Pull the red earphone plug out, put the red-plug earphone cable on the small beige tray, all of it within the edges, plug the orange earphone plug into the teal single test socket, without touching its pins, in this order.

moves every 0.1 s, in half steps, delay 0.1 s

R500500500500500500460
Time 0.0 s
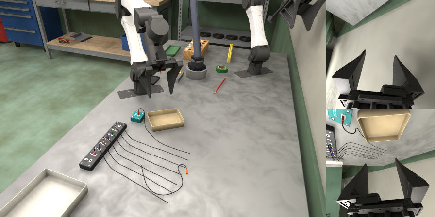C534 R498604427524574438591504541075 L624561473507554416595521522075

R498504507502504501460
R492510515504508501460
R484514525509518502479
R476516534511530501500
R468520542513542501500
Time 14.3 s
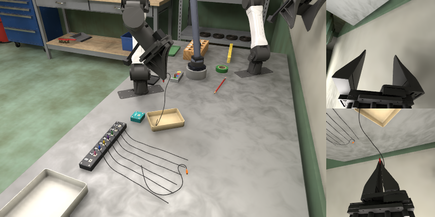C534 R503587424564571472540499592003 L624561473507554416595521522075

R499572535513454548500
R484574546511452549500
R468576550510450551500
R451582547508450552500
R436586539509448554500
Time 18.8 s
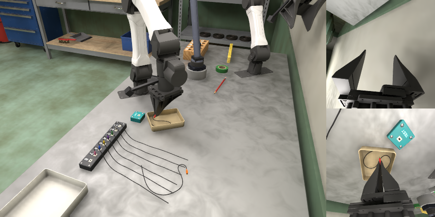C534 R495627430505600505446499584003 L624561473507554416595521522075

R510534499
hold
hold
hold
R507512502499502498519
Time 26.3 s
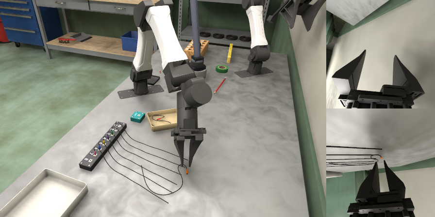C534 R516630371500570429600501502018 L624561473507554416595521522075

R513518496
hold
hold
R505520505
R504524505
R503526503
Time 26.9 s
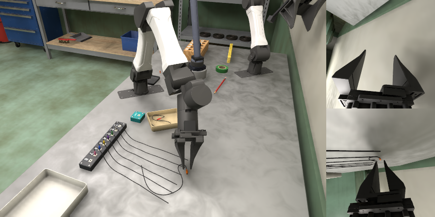C534 R517630370501569427600500501018 L624561473507554416595521522075

R503526503502500499500
R504528501
R504530501
R504530501500500500500
R502530501
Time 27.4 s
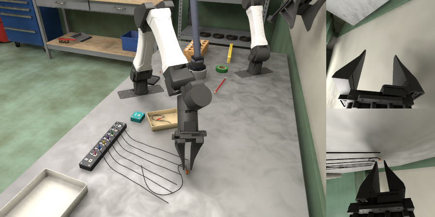C534 R517631369501569427600500501018 L624561473507554416595521522075

R502528501
R503528503
hold
hold
hold
R502526506502500499482
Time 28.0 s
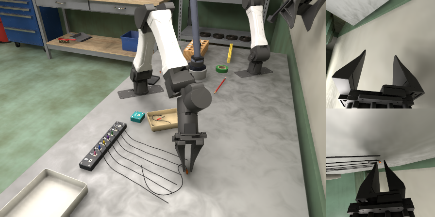C534 R517632369501568427600499501018 L624561473507554416595521522075

hold
R502526506
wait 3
R499486496499500498500
R498450486495502495500
R498420486
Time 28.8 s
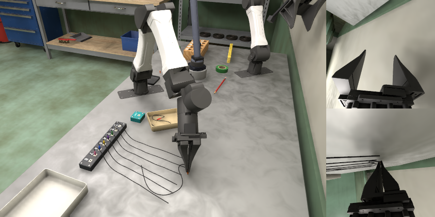C534 R517632369502567426600499501003 L624561473507554416595521522075

R499390488
R495360491494502493500
R487344497497506490500
R462360513505510488500
R434392531519516486500
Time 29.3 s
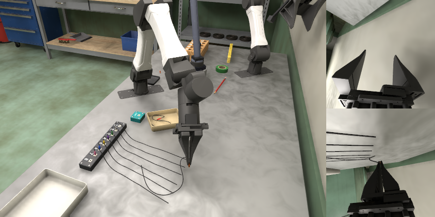C534 R517620367502566425600498501003 L624561473507554416595521522075

R405434553533524483500
R385470571544528479500
R380488585549532476500
R387494596551534473500
R400498604552534469500
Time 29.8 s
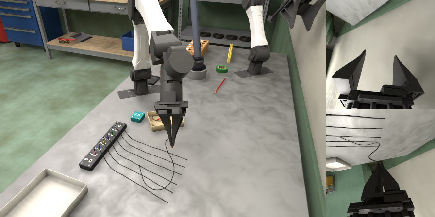C534 R500608372498574433599490486003 L624561473507554416595521522075

R414500609549536468500
R423496611548536464500
R429494611546538462500
R436492613543540461500
R444490613541542462500
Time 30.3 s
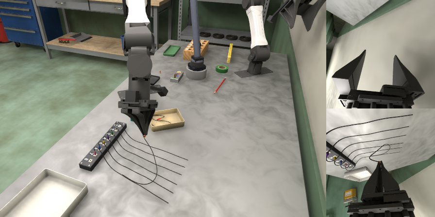C534 R484610386498589454591482463003 L624561473507554416595521522075

R456488612539542460500
R467490613539542460500
R475492613538542458500
R480490609538542458500
R486488606536544457500
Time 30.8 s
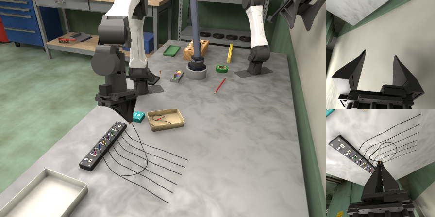C534 R474608400506595470576476440003 L624561473507554416595521522075

R490486600534544457500
R498484596531546456500
R502484591529546457500
R507482585529546457500
R510482580528546457500
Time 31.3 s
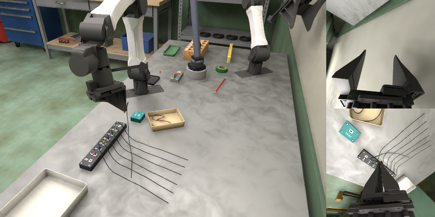C534 R469608413518597481556474421003 L624561473507554416595521522075

R514480573525546456500
R517478568525548456500
R518478564523548456500
R518476557523550456500
R519476553521550457500
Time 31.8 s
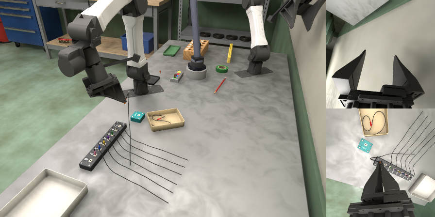C534 R468606424535593487527477406003 L624561473507554416595521522075

R520476549519550455500
R521478544519550455500
R521478540519550455500
R520480536517550456500
R519482530515550456500
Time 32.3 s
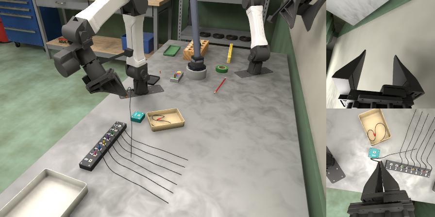C534 R469605432550586486497485401003 L624561473507554416595521522075

R515492523513550457500
R508504514512548459500
R507522509509542464500
R505540503507534471500
R503558497504526478500
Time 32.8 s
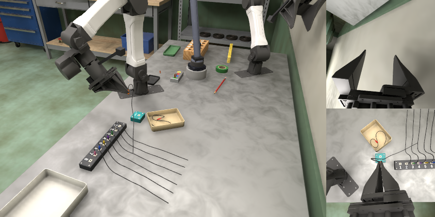C534 R470605436560577479473494404003 L624561473507554416595521522075

R502570493
R497568488
R494558487
R492542488
hold
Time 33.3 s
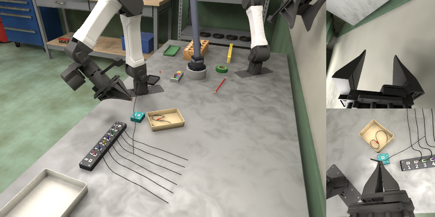C534 R471615437566571476464501407003 L624561473507554416595521522075

hold
hold
hold
hold
R510504491498502499509
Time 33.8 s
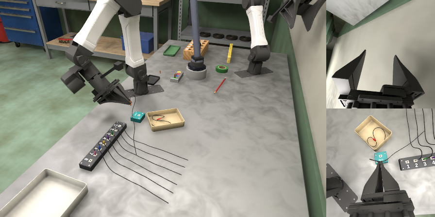C534 R471617436564572474464499407003 L624561473507554416595521522075

R520504488496500501509
R536506482496500501509
R550508478498500501509
R561510473498502499509
R562514470498504499509
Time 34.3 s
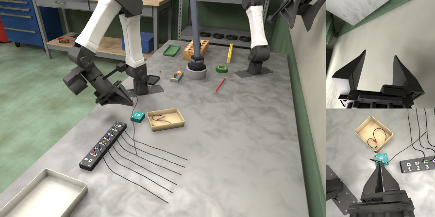C534 R475618436565573476467499406004 L624561473507554416595521522075

R554520470499508496509
R542526472501508496509
R525528477499510496509
R511528480498508499509
R504526484498508499509
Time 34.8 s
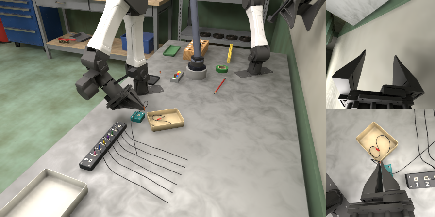C534 R483621433566572478467501406004 L624561473507554416595521522075

R503526489498506499509
R502522493499504496509
R503518495499502496509
R503512495499502496509
R503508495499502496509
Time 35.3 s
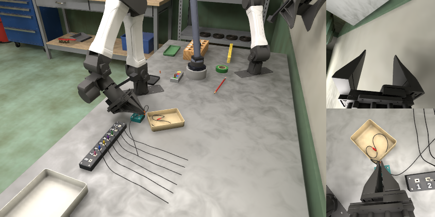C534 R483625432565572476465500406004 L624561473507554416595521522075

R503504497499502496509
R504504499499502496509
R506502498501502496509
R506502500501502496509
R506502500501502496509
R504502499501502496509
R498504499498500499509
R493506498496500501509
R487502497498500501509
R485500498499500502509
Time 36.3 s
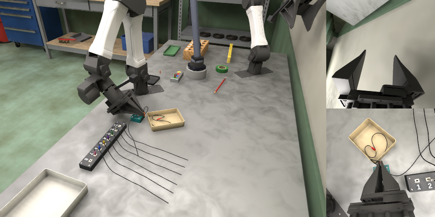C534 R483626432564573475464500407004 L624561473507554416595521522075

R481500499499500502509
R479502500499498504509
R477506500500498506509
R478508502502498508509
R479510506502498508509
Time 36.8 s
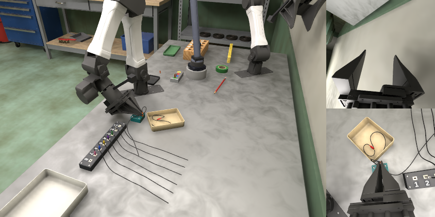C534 R481626431564573474464498407004 L624561473507554416595521522075

R477510506505498509509
R477510506505498509509
R479510506505498509509
R481510505505498509509
hold
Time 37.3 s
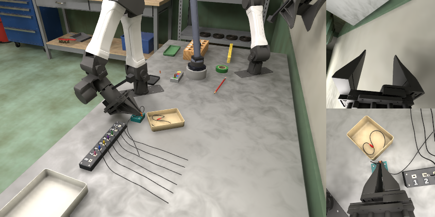C534 R480626432563573474464498407004 L624561473507554416595521522075

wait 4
R498506501500498506500
R506500498499498504500
R512498497503498510500
R515496496505498517500
R514492492510500528500
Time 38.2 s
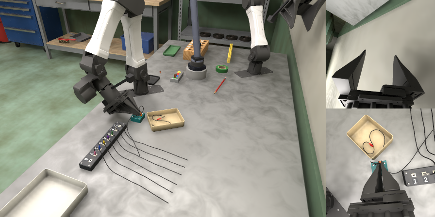C534 R480626432563574475464498407004 L624561473507554416595521522075

R510488491515502537500
R505492495521506544500
R501498496522508550500
R493504491520510549500
R486508487516510543500
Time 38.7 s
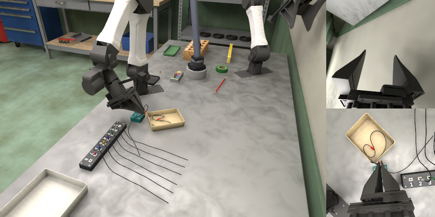C534 R484624431547586481468496405004 L624561473507554416595521522075

R482520497517512531500
R481530507518512520500
R482528511
R487522512510508507500
R493518510
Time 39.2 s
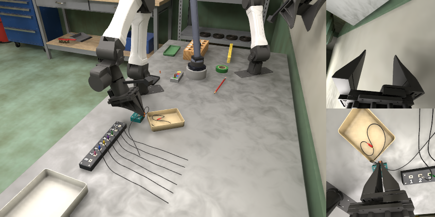C534 R483626431536592485465499406004 L624561473507554416595521522075

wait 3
R497510503502502499500
R499510502500500500500
R497508505
R493506506502498499500
R490506509
R484506511504498501500
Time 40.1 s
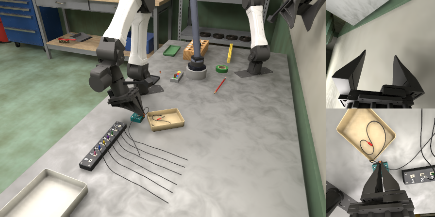C534 R482627431535592486464500407004 L624561473507554416595521522075

R482506511505498505500
R478506510506498507500
R474506509505500511500
R469504509
R471504506506500513500
